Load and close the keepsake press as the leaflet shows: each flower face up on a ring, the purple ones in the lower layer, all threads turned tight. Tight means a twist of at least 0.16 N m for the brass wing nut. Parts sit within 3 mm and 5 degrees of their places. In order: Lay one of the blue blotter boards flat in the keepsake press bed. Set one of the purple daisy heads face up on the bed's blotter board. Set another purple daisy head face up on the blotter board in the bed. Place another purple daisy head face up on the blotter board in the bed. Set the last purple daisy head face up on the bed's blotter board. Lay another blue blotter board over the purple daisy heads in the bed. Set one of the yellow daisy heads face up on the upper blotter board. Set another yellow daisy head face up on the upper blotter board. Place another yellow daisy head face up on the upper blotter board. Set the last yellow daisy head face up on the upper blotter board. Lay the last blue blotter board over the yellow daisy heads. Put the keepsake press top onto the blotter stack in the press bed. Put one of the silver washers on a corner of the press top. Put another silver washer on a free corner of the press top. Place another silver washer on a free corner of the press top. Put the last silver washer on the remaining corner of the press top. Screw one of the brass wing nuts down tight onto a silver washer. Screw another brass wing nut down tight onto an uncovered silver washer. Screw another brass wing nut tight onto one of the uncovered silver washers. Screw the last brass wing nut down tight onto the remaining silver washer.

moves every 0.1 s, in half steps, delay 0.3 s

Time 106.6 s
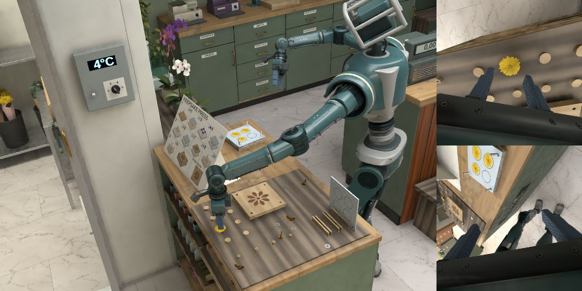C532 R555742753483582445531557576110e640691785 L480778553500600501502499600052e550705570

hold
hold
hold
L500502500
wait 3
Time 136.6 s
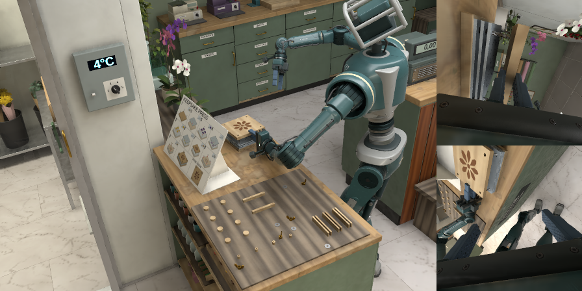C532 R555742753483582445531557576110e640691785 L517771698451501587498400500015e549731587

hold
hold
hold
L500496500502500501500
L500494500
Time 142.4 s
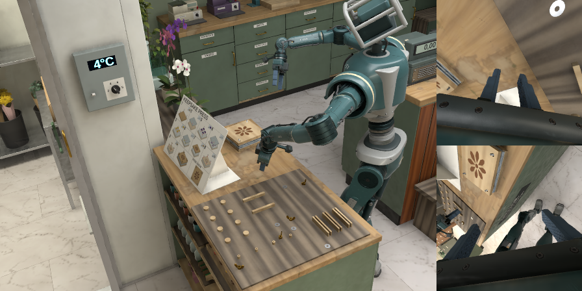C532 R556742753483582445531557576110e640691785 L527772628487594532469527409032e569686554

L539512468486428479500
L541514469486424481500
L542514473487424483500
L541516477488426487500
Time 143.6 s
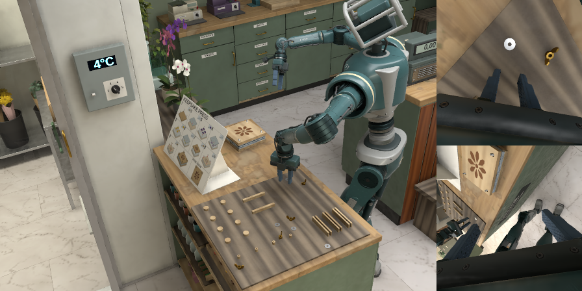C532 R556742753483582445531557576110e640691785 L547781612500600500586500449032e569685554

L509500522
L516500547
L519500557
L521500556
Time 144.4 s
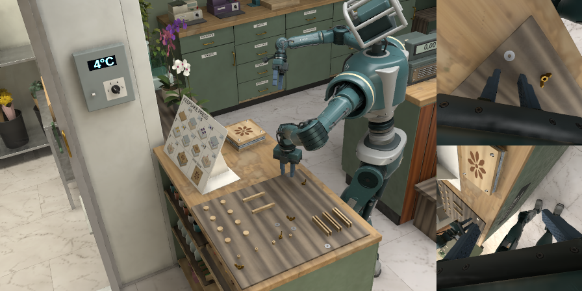C532 R556742753483582445531557576110e640691785 L552781625500600501586500449032e563693558

hold
L500500500
L500504500
L500520500
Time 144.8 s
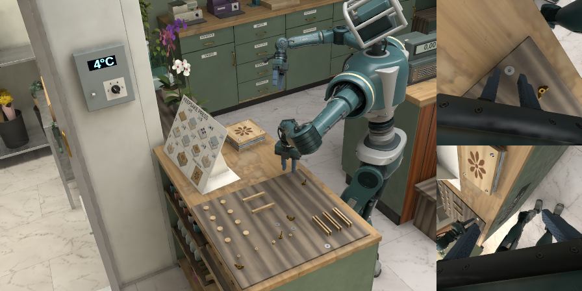C532 R556742753483582445531557576110e640691785 L553781631500600501586501449032e558699561

L501534498498500499500
L501532498
L500522500500500500500
L500512500
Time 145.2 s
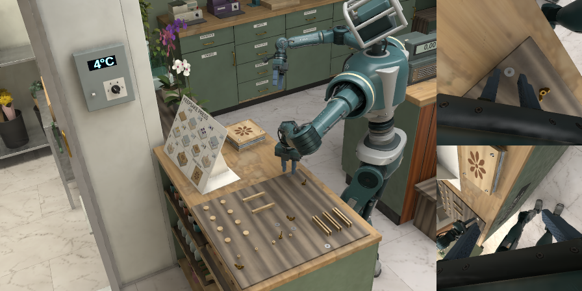C532 R556742753483582445531557576110e640691785 L554784631500600500586500449032e558699562

hold
hold
L500500500500500500495
hold
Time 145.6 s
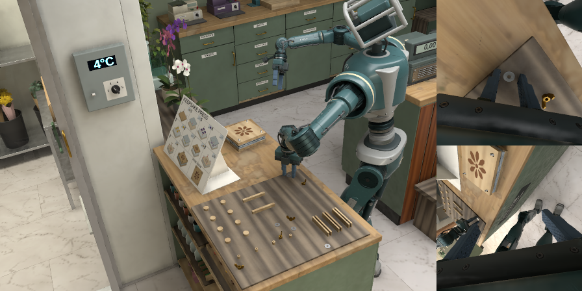C532 R556742753483582445531557576110e640691785 L554788630500600500586500449032e557702563

L500502500500500500495
hold
L500500500500500500495
hold
L500500500500500500495
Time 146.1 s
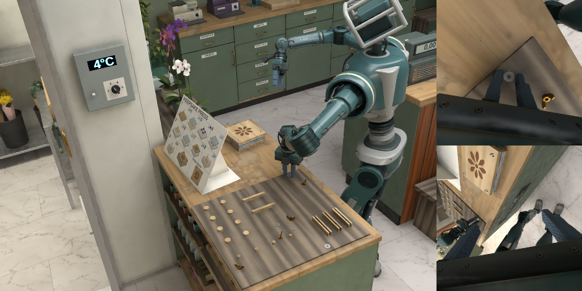C532 R556742753483582445531557576110e640691785 L553788630500600500586500449023e557702563

hold
L500500500500500500495
hold
L500500500500500500505
hold
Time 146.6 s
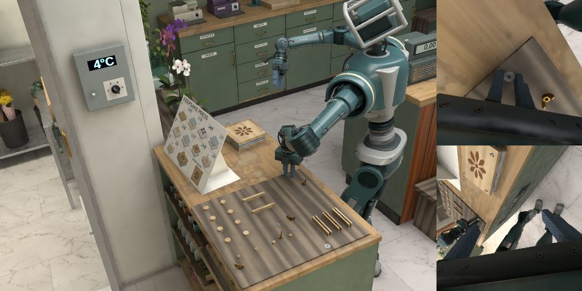C532 R556742753483582445531557576110e640691785 L554788630500600500586500449019e557702563

hold
L495472504
L487444512
L461446538
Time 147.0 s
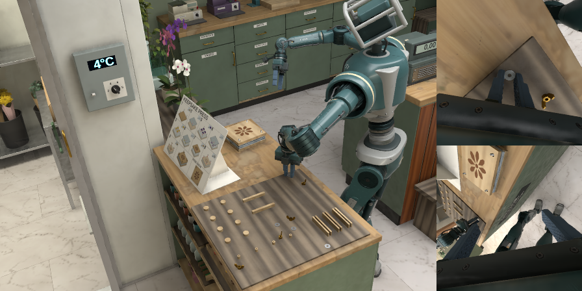C532 R556742753483582445531557576110e640691785 L554788630500600500586500449018e557702563

L434460567499500498500
L420464582e447542561
L418466582
L420466584
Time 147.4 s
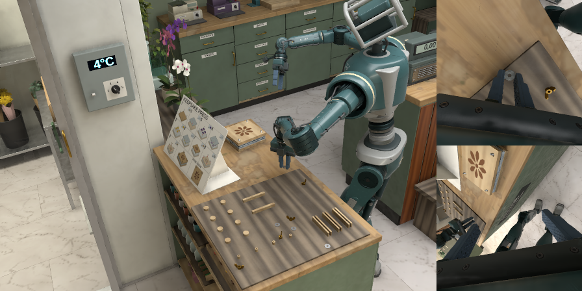C532 R556742753483582445531557576110e640691785 L547778636500600500586500449018e556702564

L423468585
L421472588
L424478589
L425488593501502502500e467506601
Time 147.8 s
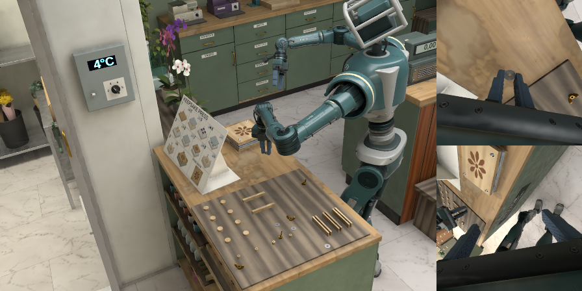C532 R556742753483582445531557576110e640691785 L529770655501600500586499449018e544711580

L428500596
L431514597
L439522591501500504500
L464516554
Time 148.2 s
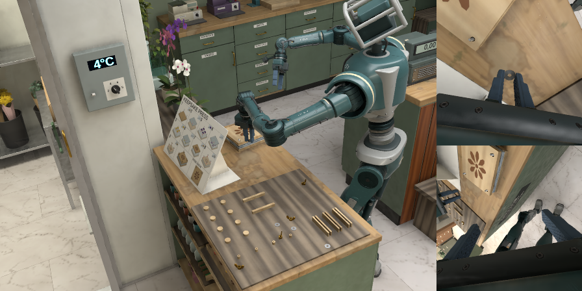C532 R556742753483582445531557576110e640691785 L512767675502600500586498449018e536714602

L486506517
hold
hold
hold
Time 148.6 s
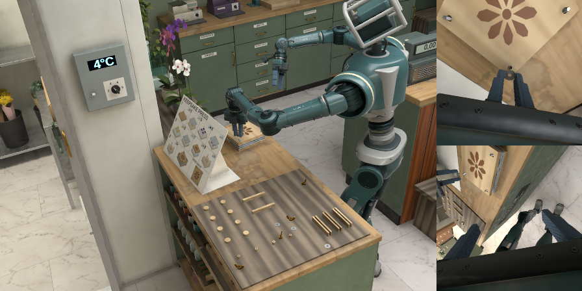C532 R555742753483582445531557576110e640691785 L502770691501600500586499448018e533715623

hold
L500502500
hold
L500502500
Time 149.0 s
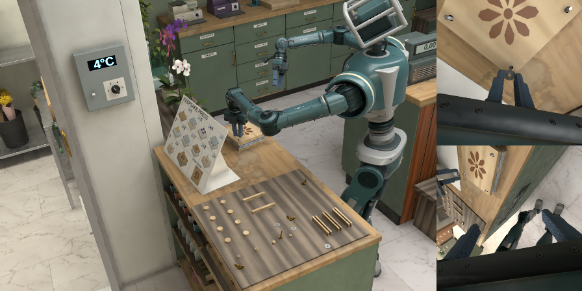C532 R556742753483582445531557576110e640691785 L502770690500600500586500448018e533716623

hold
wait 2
L502508499
L502516501
L502516501
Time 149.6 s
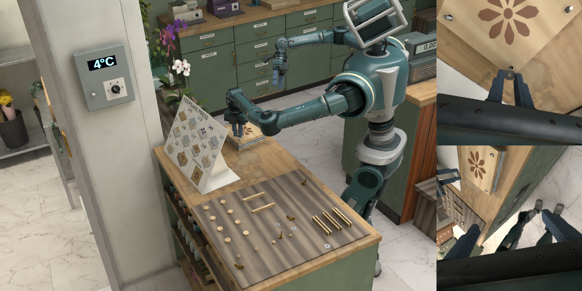C532 R556742753483582445531557576110e640691785 L502770690500600500586500448018e533716623

L501510502
L500506500
hold
hold
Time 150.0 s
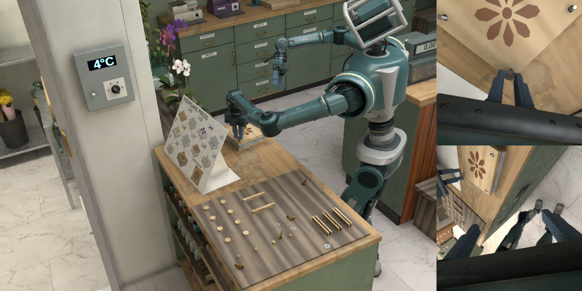C532 R556742753483582445531557576110e640691785 L502773690500600500586500449018e534717623

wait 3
L501504502
L501508502
L500510500
L500508500
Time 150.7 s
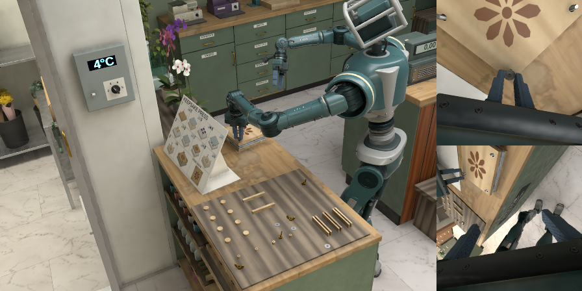C532 R556742753483582445531557576110e640691785 L502774690500600500586500448018e534717623

L500508500
L500510500
hold
hold
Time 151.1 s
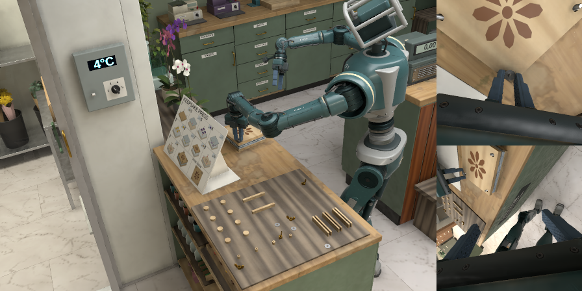C532 R556742753483582445531557576110e640691785 L502776691500600500586500448018e534718624

hold
hold
hold
L500498500
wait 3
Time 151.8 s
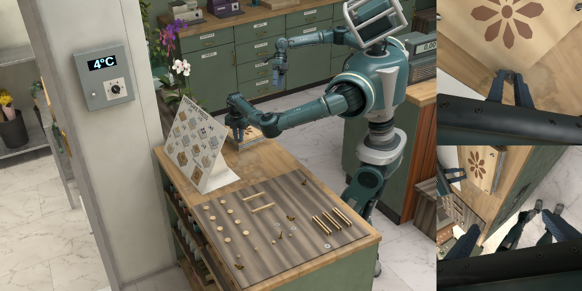C532 R556742753483582445531557576110e640691785 L502777691500600500586500448018e534718624

L500500500500500500510
L500500500500500500508
hold
hold
hold
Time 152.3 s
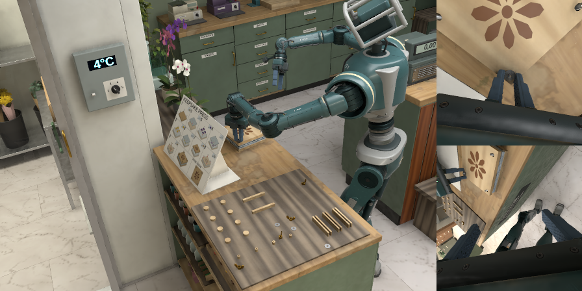C532 R556742753483582445531557576110e640691785 L502776691500600500586500448020e534718624

hold
L502472485498500501506
L506448463e490474459
L510458426498502501500
L514482390
L518492376498502499500
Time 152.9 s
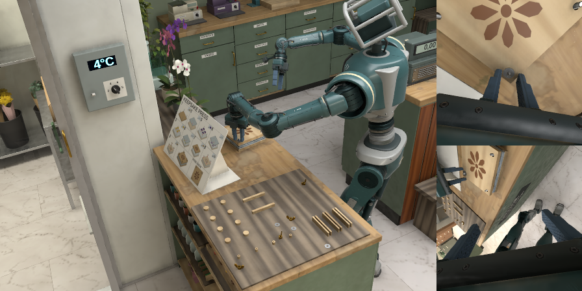C532 R555742753483582445531557576110e640691785 L502774689500600499586500448032e534718622

L519494373496502499500
L521496373
L522500375498502499500
L524500374
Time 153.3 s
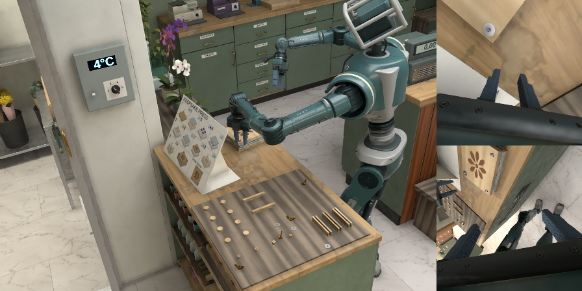C532 R555742753483582445531557576110e640692785 L505768668499600498585500447032e535714601

L524500376499500496500
L527502378
L527506378
L528508375500498500500
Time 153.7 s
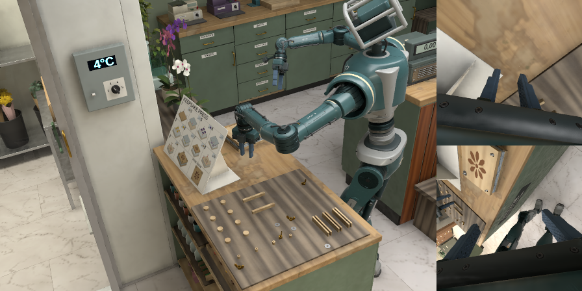C532 R556742753483582445531557576110e640692785 L511767640499600496584499446032e546707576

L529508379
L531512378501498498500e574438455
L532516380
L531518378502498499500
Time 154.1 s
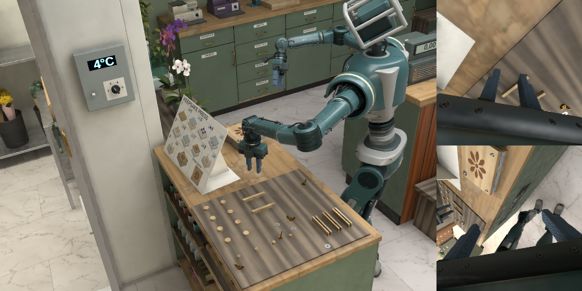C532 R556742753483582445531557576110e640692785 L517768613500600496584498446032e561693559

L533520380502498501500
L533524380
L533528384502498501500
L527538400e529496492
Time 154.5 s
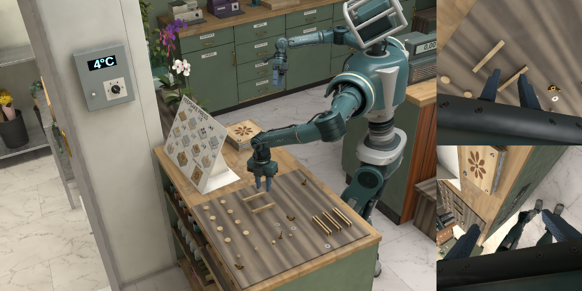C532 R556742753483582445531557576110e640691785 L524771586501600497585497447032e577680551

L522542425501500502500
L513528459
L504508486
hold
